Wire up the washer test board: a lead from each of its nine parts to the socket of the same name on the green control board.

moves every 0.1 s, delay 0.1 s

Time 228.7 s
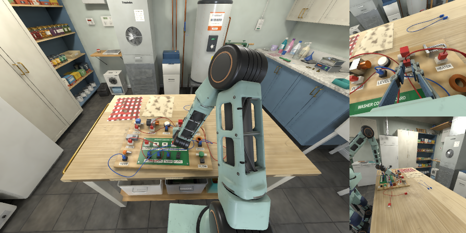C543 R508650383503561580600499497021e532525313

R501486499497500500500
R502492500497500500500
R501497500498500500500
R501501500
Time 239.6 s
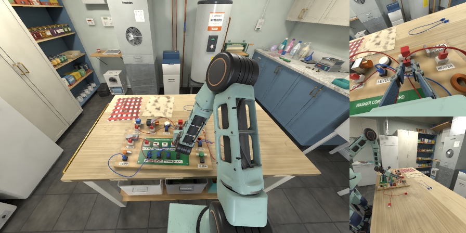C543 R508651382500553585600500500021e532530319

R499503501499499500500
hold
R499503500
R499503500499501500500
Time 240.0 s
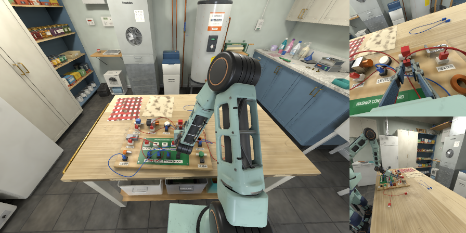C543 R508651383499554584600500501021e533530319

R499504500
hold
R500504500499501501500
hold
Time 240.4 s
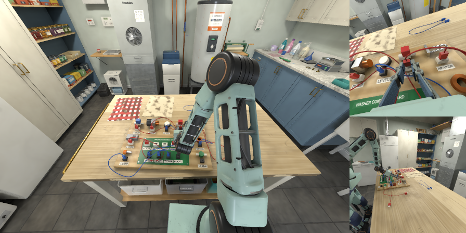C543 R508651383500553585600500500021e532530319

R499504499
hold
R498504498
hold
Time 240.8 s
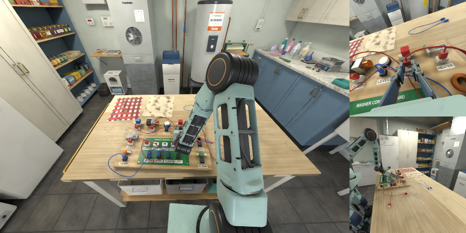C543 R508651382501553585600501499021e532530319

R497504497
R496504497
R495504497
R494504496
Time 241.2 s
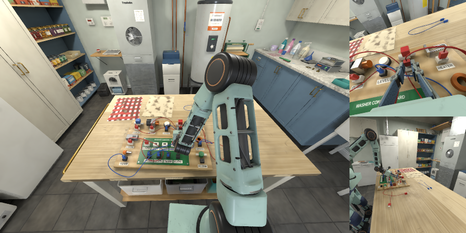C543 R507651382502553585600500498021e531531319

R493504496
R492505497
R491505497
R493505498499499500500
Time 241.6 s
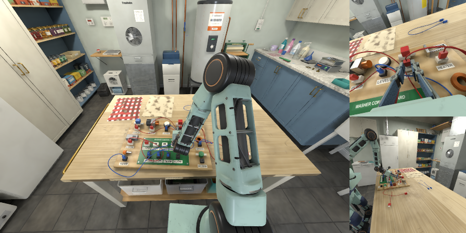C543 R507651382503552585600499497021e530531320

R495505499
R497506499500499500500
R498506500500499499500
hold
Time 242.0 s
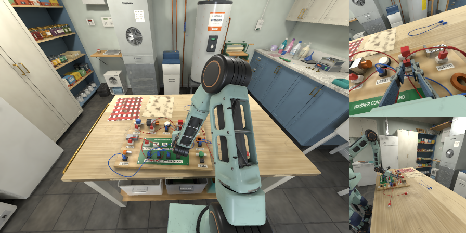C543 R507652382504550586600498497021e529532321

R498504500
hold
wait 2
R497503501
R496502501
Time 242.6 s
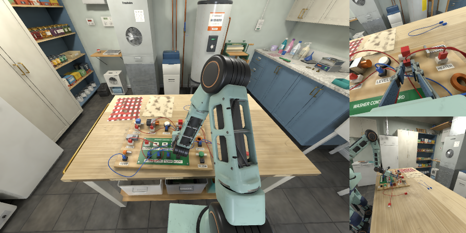C543 R507652382504550586600497498021e529532321

R495500502
R494501503
R494502504
R493502505
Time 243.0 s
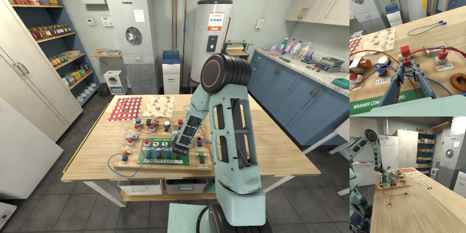C543 R507651382504552586600497497021e528532320

R493503505
R494503505501500501500
R496503503501501501500
R498502502500501502500
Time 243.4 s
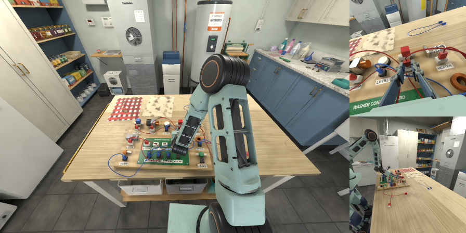C543 R507652383505551586600496496021e528532321

R499502500
R500503499
R500503499500500500500
R501503499499499500500
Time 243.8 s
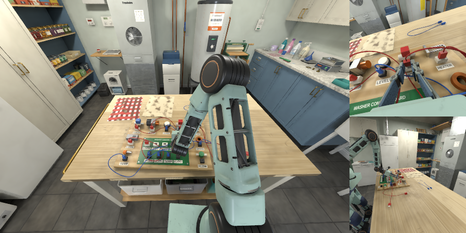C543 R507651382505551586600497495021e528532321

R501503499499498500500
hold
R501504499
R501504500
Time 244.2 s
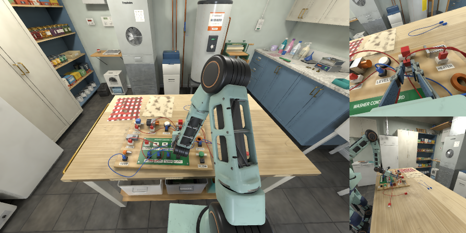C543 R507652382503550586600497498021e529532321

R502504501
R501504500
hold
R501504499499499500500
hold
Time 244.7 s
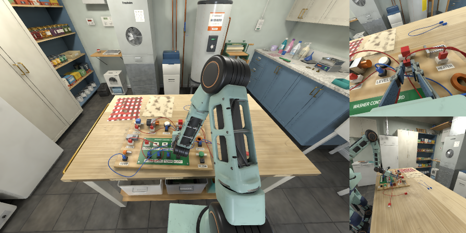C543 R507652382503550587600497498021e529533321

hold
hold
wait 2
R500504500498501500500
R501504500
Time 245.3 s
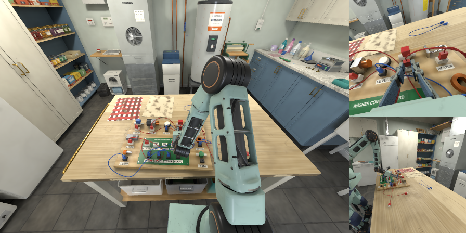C543 R508652382503550587600498498021e530533321

R502504501
R503504501
R504504501
R505504501
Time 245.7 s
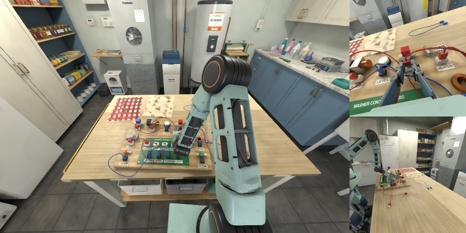C543 R508652382502550586600498498021e530532321

R505503501
R506503501
R507504500
R508504499
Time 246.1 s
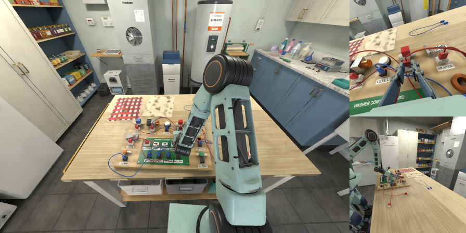C543 R508652382502551586600499499021e531532321

hold
R508503498
R507504498
R506504498498501498500
R504504499498500498500
R503504499498499498500
